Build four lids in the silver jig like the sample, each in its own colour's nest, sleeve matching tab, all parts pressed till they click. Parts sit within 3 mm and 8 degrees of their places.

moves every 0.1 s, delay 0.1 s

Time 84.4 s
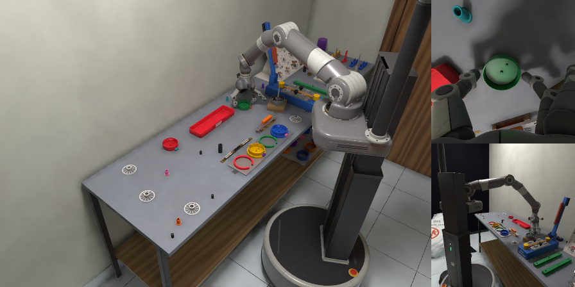C539 R539780696502600501594498534088t500439676i530625657m500550679r470625657e575649629

Rm500495500
Rm500495500
Rm500495500
Rm500495500
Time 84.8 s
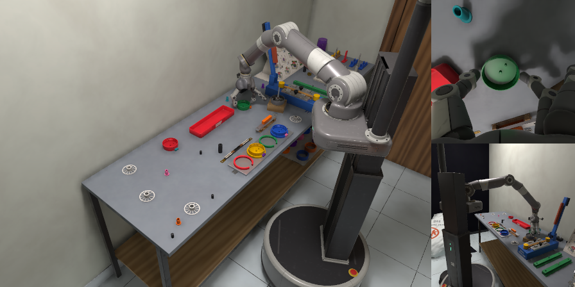C539 R539780696502600501594498534082t500438676i530625657m500544679r470625657e575649629

Rm500494500
Rm500494500
R500493500t500503500m500498499
R500483500500501500500t500507500i500498502m500495499r500498502
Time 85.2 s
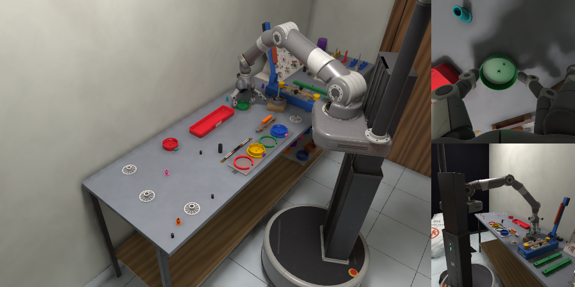C539 R539779696502600501594498534079t500438676i530625657m500540679r470625657e575648628

R501470496500503500500t500511500i500493506m500490498r500493506
R503460490500505500500t500512500m500486497
R507462475500506500500t500510500i500492506r500492506
R512473457500507500500t500510500i500492506m500484497r500492506e506452477
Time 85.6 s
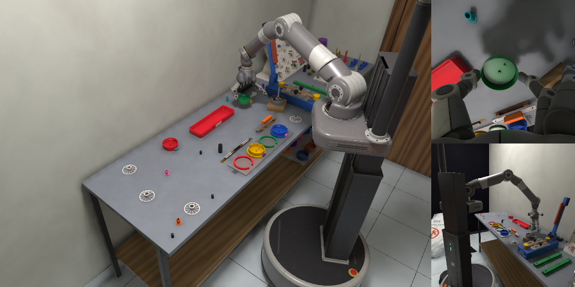C539 R540764691501600501596498527076t500441676i530618663m500540678r470618663e576633622

R515485445499508500500i500492506m500485497r500492506
R517493441499508500500i500492505r500492505
R517498441499508499500i500492505r500492505
R517500441499508499500i500492505r500492505
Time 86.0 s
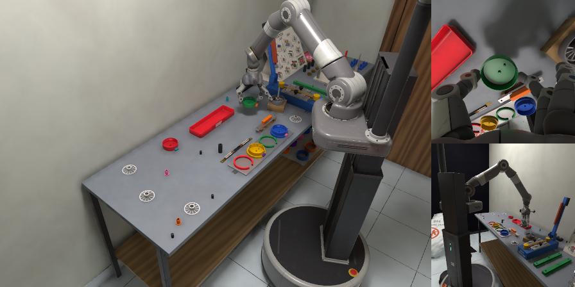C539 R548760666501600501599499515075t500441676i530608669m500540678r470608669e578614610

R516500440499508499500i500492505r500492505
R517500440499508499500i500492505r500492505e502477475
R517500441499508500500e504479476
R517500441499508500500e502482475
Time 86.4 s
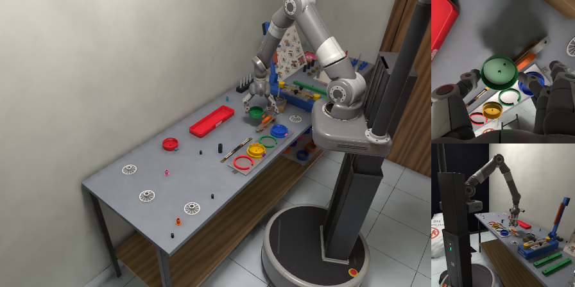C539 R556760639501600500600499502075t500441676i530599675m500540678r470599675e579604598

R517501441500508499500e500484475
R516503441500508499500
R515510446499508500500
R513518455499507500500
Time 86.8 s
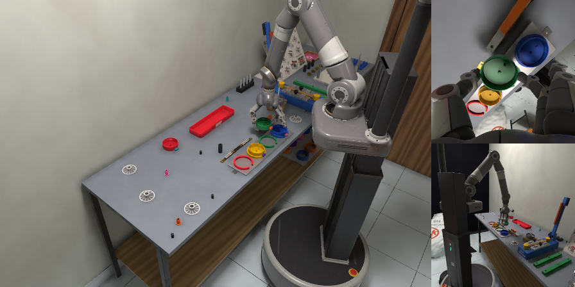C539 R563762613501600501599499489075t500441676i530598675m500540678r470598675e579598589

R509523470499505499500
R504524487499504499500
R501518497
hold
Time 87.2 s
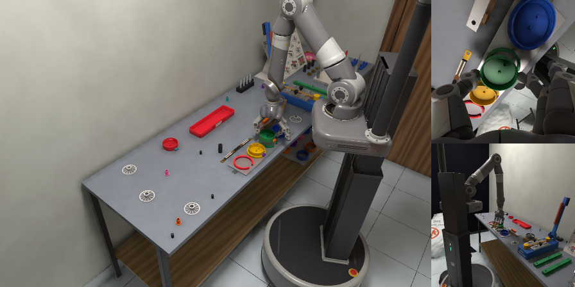C539 R566771605502600500599498483075t500441676i530598675m500540678r470598675e573605593

hold
R499499500
R499500500
hold
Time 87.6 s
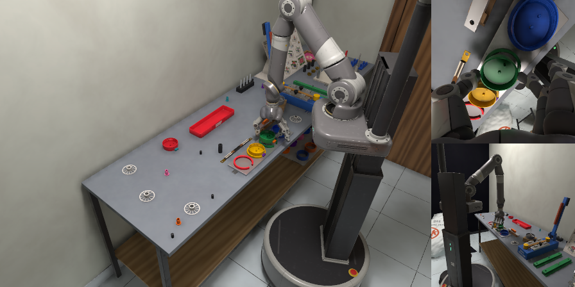C539 R566772605502600500599498483075t500441676i530598675m500540678r470598675e573605593

hold
R503502500
R505504500500501501500
R504504500
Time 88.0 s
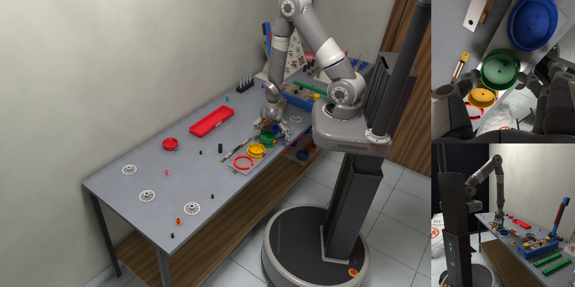C539 R566772605502600500599498483075t500441676i530598675m500540678r470598675e574605595

R502503500
R500505499
R500507500
R500508500
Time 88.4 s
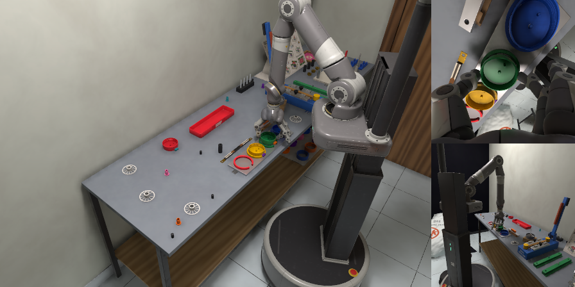C539 R567774605501600500598499483075t500441676i530598675m500540678r470598675e574607597

R500507500
R500504500
R500503500
hold
hold
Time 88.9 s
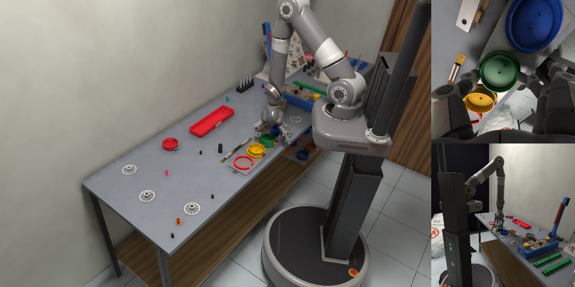C539 R567776605501600499598499482075t500441676i530598675m500540678r470598675e573609599

R500496500
R500489500
R500485500
R500485500
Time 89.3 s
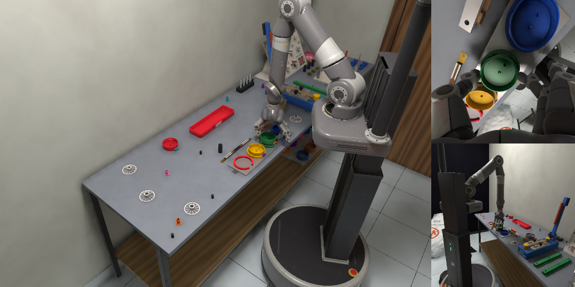C539 R567772605501600500598499483075t500441676i530598675m500540678r470598675e575605595

R500492500
R500498500
hold
hold
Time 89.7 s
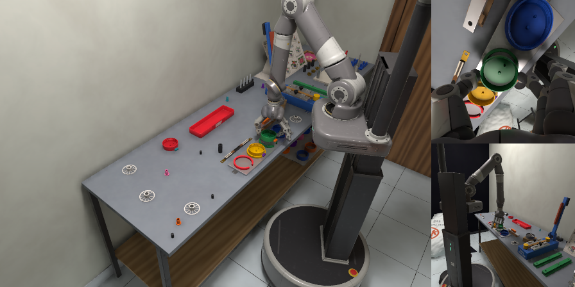C539 R567770605501600499598499483075t500441676i530598675m500540678r470598675e575603594

hold
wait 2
R500500499505500498500
R500500498510500497500
hold
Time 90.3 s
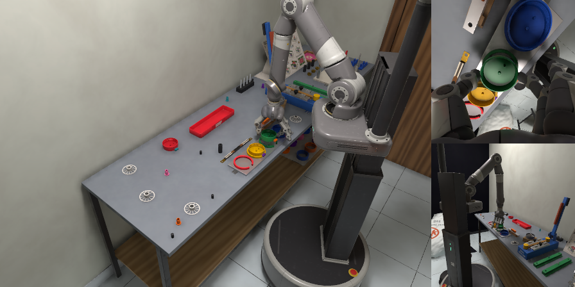C539 R567770605503600504598498483075t500441676i530598675m500540678r470598675e570603587

hold
R502500501501500500500
R500500500
hold
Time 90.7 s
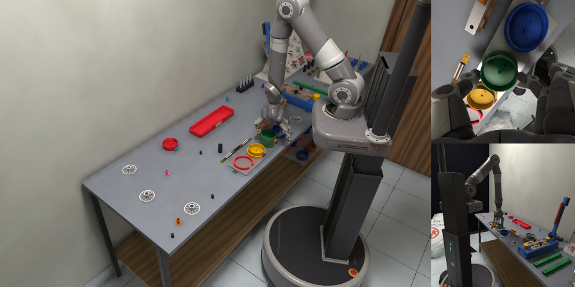C539 R567770605504600509598498482075t500441676i530598675m500540678r470598675e569603585

hold
hold
hold
hold
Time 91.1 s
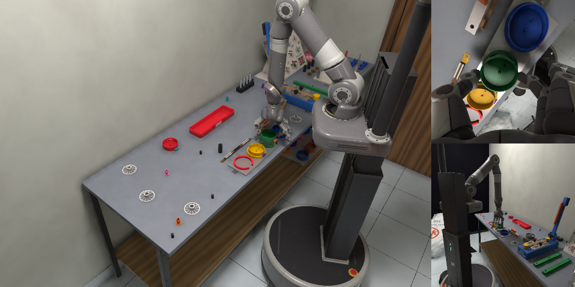C539 R567770605504600509598498482075t500441676i530598675m500540678r470598675e568603584

R501506500
R502512500
R501513500
R500510500
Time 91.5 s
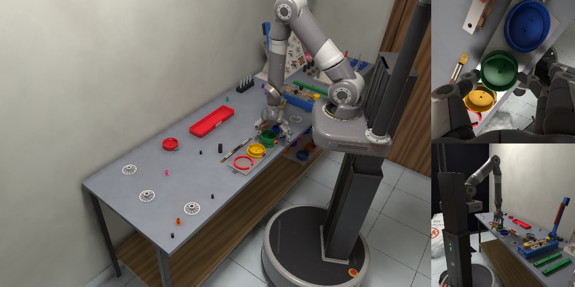C539 R567773605504600509598498483075t500441676i530598675m500540678r470598675e567607588

R500508500
R500506500
R500504501
hold
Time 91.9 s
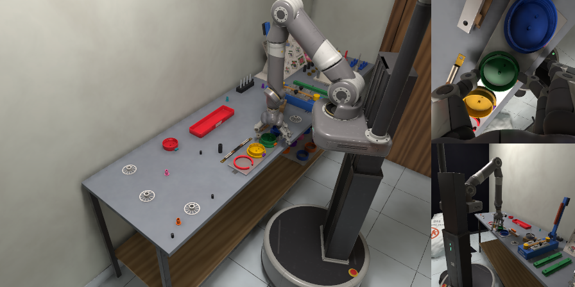C539 R567777605504600509598498483075t500441676i530598675m500540678r470598675e565610590

hold
hold
Rt500505500m500493499
Rt500500501m500499500
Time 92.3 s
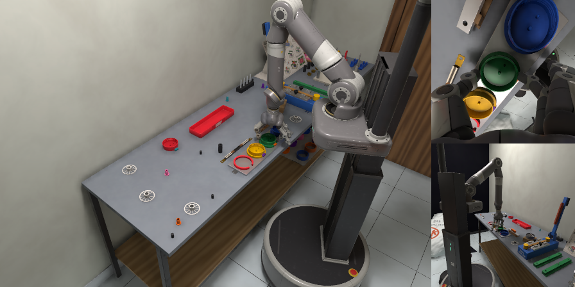C539 R567777605504600509598498483075t500441676i530598675m500540678r470598675e565610590

Rt500498500m500501500
Rt500497500m500502500
Rt500497500m500503500
Rt500492500i500508496m500512500r500508496
Ri500515491m500516500r500515491
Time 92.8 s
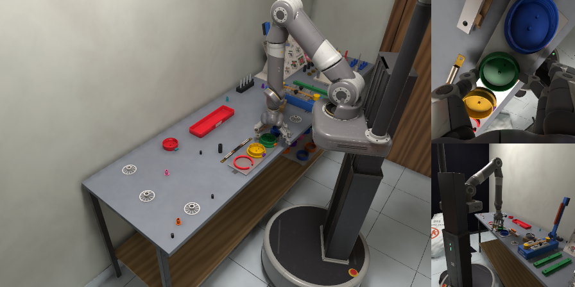C539 R567777605504600509598498483081t500438676i530598675m500543678r470598675e565610591

Rt500496500i500514491r500514491
Rt500501500i500517488m500507500r500510493
Rt500505500i500513489r500510492
R500496500t500507500i500510491r500511491
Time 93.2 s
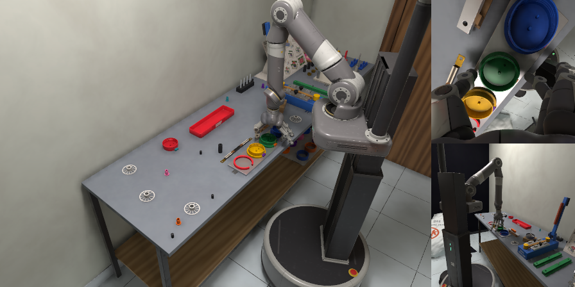C539 R567777605504600509598498483101t500433676i530616664m500557678r470614666e565610590

R500491500i500506495r500509492
R500486499r500506495
R501484499
R500483500
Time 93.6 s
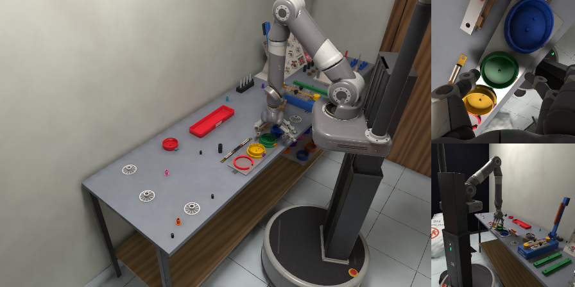C539 R567772605503600509598498483095t500439676i530625657m500558678r470624658e568605586

R500484500
R500488500
hold
R500499500
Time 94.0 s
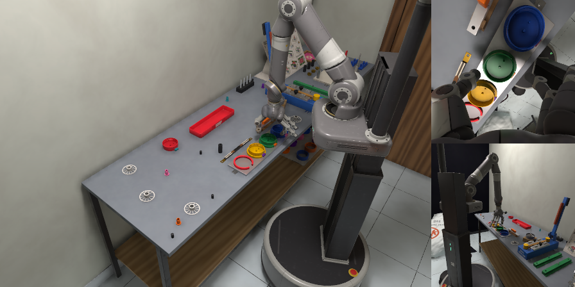C539 R567766605503600509598498482095t500439676i530625657m500558678r470624657e571600582

hold
hold
R494493497500497500500t500507500m500492500
R486487494500493500500t500511500m500488500
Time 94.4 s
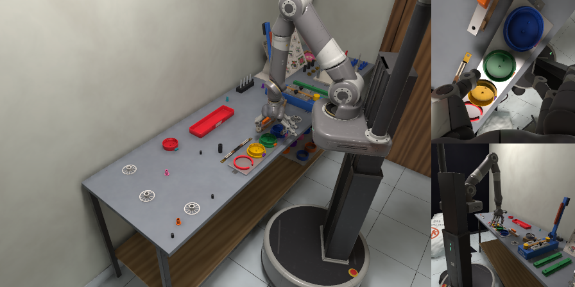C539 R567766605504600509599498483095t500439676i530625657m500558678r470624657e571599580

R473488488500488500500
R460493482500484499500t500508500m500488500
R451497479501481499500t500511500m500488500e483504467
R447499476501479499500t500511500m500488500e484507471
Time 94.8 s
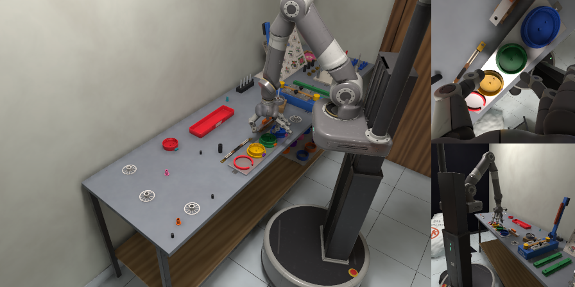C539 R553761599502600510600497504071t500450676i530625657m500544678r470624657e567598566

R446500476500478499500t500512500m500488500e484509473
R446500476500478500500t500512500m500494500e485510476
R445500476501478500500t500511500m500494500e486510480
R446500476501479500500t500506500m500496500e487511483
